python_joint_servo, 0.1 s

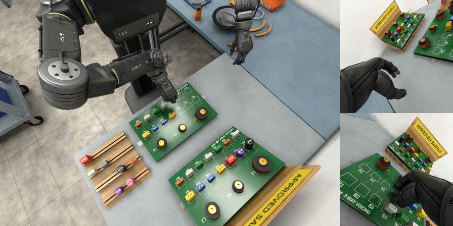R joints 100 15 -121 130 42 -77 120, 385 7 79, 0 0 -100, 99 15 0, 7, tips 12 28 104, 20 48 105, 6 48 105, -8 35 47, -18 35 43. L joints 113 102 -118 138 67 -56 28, 382 328 152, 0 0 -100, -97 25 0, 39, tips 12 -14 105, 20 -65 106, 5 -65 105, -8 -33 56, -18 -32 50. Torso joints 742. Base. Camera 658 -136 702, -32 15 -94, 48 88 -2
right.servo_j([1.737, 0.255, -2.120, 2.260, 0.729, -1.347, 2.094])
right.gripper.move(0.007)
right.move_thumb(0.012, 0.028, 0.104)
right.move_index(0.020, 0.048, 0.105)
right.move_middle(0.006, 0.048, 0.105)
right.move_ring(-0.008, 0.035, 0.047)
right.move_little(-0.018, 0.035, 0.043)
left.servo_j([1.971, 1.780, -2.061, 2.406, 1.165, -0.976, 0.480])
left.gripper.move(0.039)
left.move_thumb(0.012, -0.014, 0.105)
left.move_index(0.020, -0.065, 0.106)
left.move_middle(0.005, -0.065, 0.105)
left.move_ring(-0.008, -0.033, 0.056)
left.move_little(-0.018, -0.032, 0.050)
torso.move(0.742)
base.move(0.000, 0.000, 0.000)

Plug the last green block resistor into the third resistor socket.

right.servo_j([1.680, 0.164, -2.175, 2.206, 0.674, -1.349, 2.172])
right.gripper.move(0.000)
right.move_thumb(0.014, 0.046, 0.098)
right.move_index(0.019, 0.041, 0.102)
right.move_middle(0.004, 0.040, 0.102)
left.servo_j([1.971, 1.777, -2.062, 2.408, 1.163, -0.975, 0.485])
left.move_middle(0.005, -0.066, 0.105)
